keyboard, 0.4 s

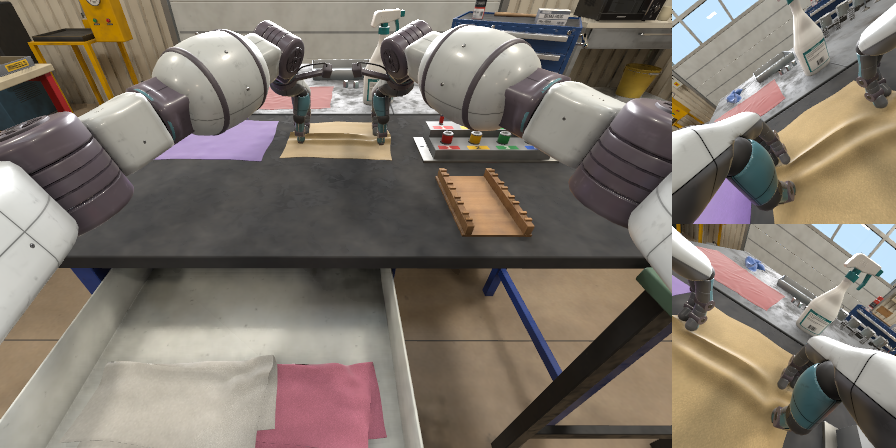R 119 355 808, -1 100 0, 1 0 100, 37, tips 21 29 154, 30 79 155, 6 95 154. L -93 355 813, 0 100 1, -1 1 -100, 33, tips 21 -33 153, 30 -81 154, 6 -91 154. Base. Head 0 40. Camera 1235, 0 64 77, 100 0 0

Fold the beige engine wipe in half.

R> x10 thumb 1 5 -1 index 0 -4 -1 middle 0 -3 0 L> f1 x33 thumb 1 -15 -4 index 0 11 -3 middle 0 7 -2
